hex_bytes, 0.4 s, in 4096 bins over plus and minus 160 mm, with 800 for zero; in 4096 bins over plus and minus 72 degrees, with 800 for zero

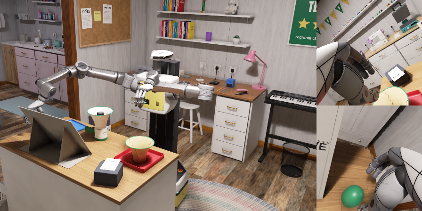R -791 783 1826, 0 100 0, -90 0 -44, 68, tips 12 8 133, 26 93 135, 7 93 136, -11 43 71. L -93 582 1652, -15 87 -47, 27 50 83, 32, tips 15 -26 134, 25 -75 135, 7 -75 135, -11 -76 131. Base. Camera 881, 1 33 94, 100 -3 0

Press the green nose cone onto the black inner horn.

7FF8018CD80080080055C800800800800800800800800800800800800800800800800800800AFB800800800800800800800800800800800800800800800
